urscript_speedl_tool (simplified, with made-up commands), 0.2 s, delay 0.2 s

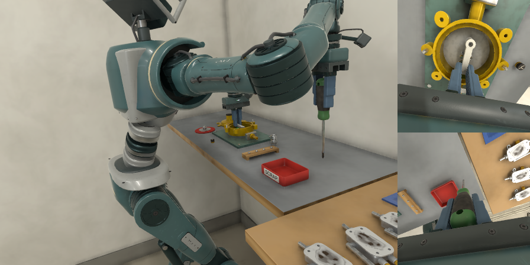R 286 151 652, -1 100 -2, 15 -2 -99, 32. L 135 324 1159, 0 100 -1, -94 0 -35, 10. Base. Camera 380, -3 29 96, 99 11 0

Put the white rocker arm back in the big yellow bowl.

right: speedl(in_tool([0.000, 0.000, 0.000, 0.00, 0.00, 0.00]), a=5)
right: rq_move(255)
left: speedl(in_tool([0.000, 0.000, 0.023, 0.00, 0.00, 0.00]), a=5)
left: rq_move(255)
set_base([0.000, 0.000, 0.00])
